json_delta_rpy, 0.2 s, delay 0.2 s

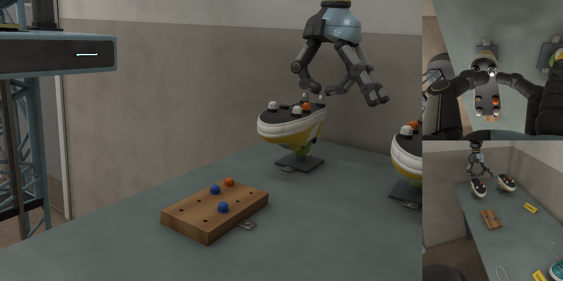R 597 437 965, 0 0 -100, 99 -15 0, 10, tips 0 -18 158, 30 117 164, 0 16 160, -30 117 163. Camera 819 -349 1083, -52 80 -30, 83 55 6

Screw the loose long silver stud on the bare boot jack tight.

{"arm": {"position": {"x": -0.7, "y": 0.4, "z": -0.4}, "rotation": {"roll": -0.1, "pitch": -0.1, "yaw": 21.0}, "index": {"index_x": 0.0, "index_y": 1.3, "index_z": -1.0}}}
